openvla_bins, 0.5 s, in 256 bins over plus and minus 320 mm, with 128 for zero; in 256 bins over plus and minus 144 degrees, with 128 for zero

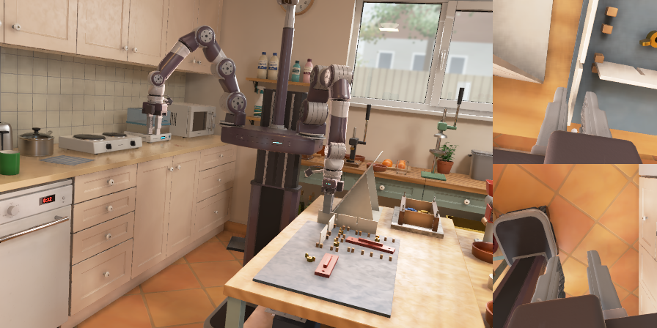R -398 -139 1824, -10 98 17, -93 -15 35, 27. L 305 170 1601, -10 98 18, -37 13 -92, 18. Base. Camera 486, 10 -98 -18

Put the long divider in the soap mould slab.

128 128 128 128 128 128 73 128 133 129 128 128 128 48 128 128 128
